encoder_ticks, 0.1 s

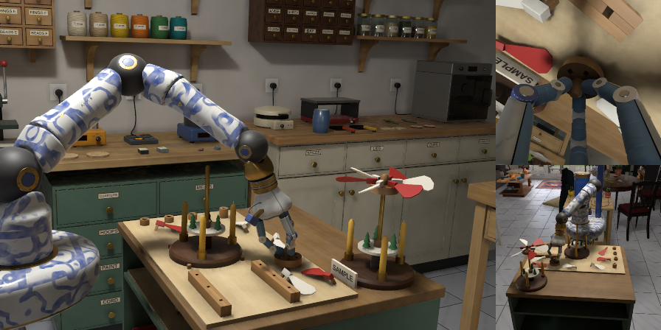R joints 152 -52 124 96 61 41 -145, 627 -115 50, 32 -15 -94, -3 99 -16, 13, tips 0 -17 147, 10 7 146, -11 7 147. Torso joints 539. Base. Camera 0 -1167 519, 43 87 -22, 90 -44 4
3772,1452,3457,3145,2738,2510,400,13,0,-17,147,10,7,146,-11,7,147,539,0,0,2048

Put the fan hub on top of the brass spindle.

3733,1498,3417,3166,2700,2536,412,0,0,-9,143,4,2,141,-2,-2,141,539,0,0,2048
